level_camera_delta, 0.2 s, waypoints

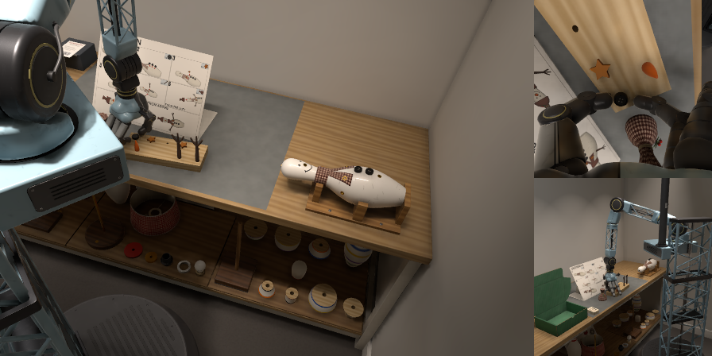R -361 928 1059, -1 100 0, -64 -1 -77, 32, tips 0 -28 157, 30 125 157, 0 27 160, -30 123 159. Base. Camera 961, 7 71 70, 100 -10 0

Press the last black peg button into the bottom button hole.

R501501500500500500483t500511500i500500500m500490500r500502498 B500500500
